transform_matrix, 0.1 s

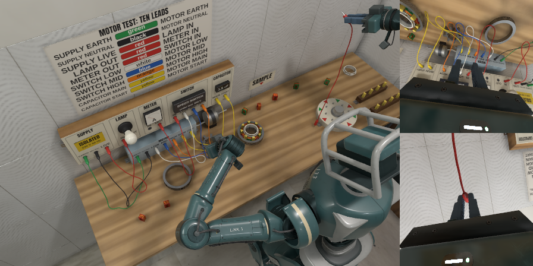R 491 -327 573, 87 22 -44, -25 97 -1, 11. L 434 272 247, 58 0 -82, 1 100 1, 26. Base. Camera -107 622 1288, 49 -27 -83, -49 -87 -1
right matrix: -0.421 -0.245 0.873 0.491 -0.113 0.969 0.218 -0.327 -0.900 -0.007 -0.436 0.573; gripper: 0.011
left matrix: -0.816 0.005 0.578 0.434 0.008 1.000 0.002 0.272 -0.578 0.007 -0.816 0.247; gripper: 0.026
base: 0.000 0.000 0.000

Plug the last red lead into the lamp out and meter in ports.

right matrix: -0.416 -0.231 0.880 0.491 -0.110 0.973 0.203 -0.327 -0.903 -0.013 -0.430 0.619; gripper: 0.000
left matrix: -0.816 0.005 0.578 0.434 0.008 1.000 0.002 0.272 -0.578 0.006 -0.816 0.247
